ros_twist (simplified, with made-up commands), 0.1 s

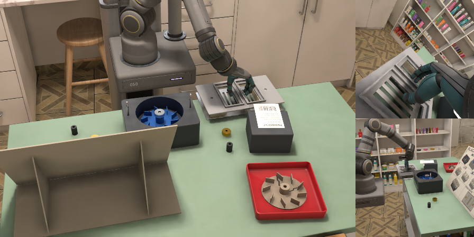R 376 280 822, 0 0 -100, -3 100 0, 38, tips 13 14 105, 20 65 106, 5 64 105. Base. Camera 1562 -182 1748, -75 16 -64, 21 98 0

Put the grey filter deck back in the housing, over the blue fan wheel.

twist: {linear: {x: -0.009, y: -0.002, z: -0.006}, angular: {x: 0.00, y: 0.00, z: 0.00}}
gripper: {position: 0.023}
thumb: {thumb_x: 0.000, thumb_y: 0.018, thumb_z: 0.000}
index: {index_x: 0.000, index_y: 0.034, index_z: 0.000}
middle: {middle_x: 0.000, middle_y: 0.029, middle_z: 0.000}
cmd_vel: {linear: {x: 0.000, y: 0.000}, angular: {z: 0.00}}
